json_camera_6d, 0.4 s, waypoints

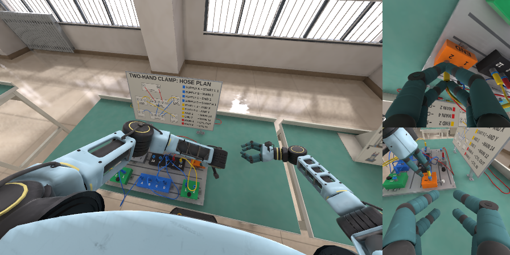R 284 128 685, -85 2 52, 32 -76 56, 22, tips 19 -19 131, 19 19 131, -19 19 131, -19 -19 131. L 76 175 709, -13 25 96, -94 26 -20, 0, tips 18 3 131, 19 -5 133, -19 -6 132, -19 9 133. Base. Camera 767, 0 -59 -81
{"right": {"position": [0.284, 0.128, 0.685], "rotation": [-0.406, -0.645, -0.647, 0.322, -0.764, 0.559], "gripper": 0.022, "thumb": [0.019, -0.019, 0.131], "index": [0.019, 0.019, 0.131], "middle": [-0.019, 0.019, 0.131], "ring": [-0.019, -0.019, 0.131]}, "left": {"position": [0.076, 0.175, 0.709], "rotation": [0.301, 0.932, -0.200, -0.945, 0.263, -0.195], "gripper": 0.000, "thumb": [0.018, 0.003, 0.131], "index": [0.019, -0.005, 0.133], "middle": [-0.019, -0.006, 0.132], "ring": [-0.019, 0.009, 0.133]}, "base": [0.000, 0.000, 0.000]}

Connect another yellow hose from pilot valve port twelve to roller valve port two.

{"right": {"position": [0.284, 0.128, 0.686], "rotation": [-0.406, -0.645, -0.647, 0.322, -0.764, 0.559], "gripper": 0.021, "thumb": [0.019, -0.019, 0.132], "index": [0.019, 0.019, 0.131], "middle": [-0.019, 0.018, 0.131], "ring": [-0.019, -0.019, 0.131]}, "left": {"position": [0.076, 0.182, 0.719], "rotation": [0.301, 0.932, -0.202, -0.945, 0.263, -0.194], "gripper": 0.000, "thumb": [0.019, -0.029, 0.106], "index": [0.019, 0.043, 0.084], "middle": [-0.019, 0.041, 0.085], "ring": [-0.019, -0.040, 0.087]}, "base": [0.000, 0.000, 0.000]}
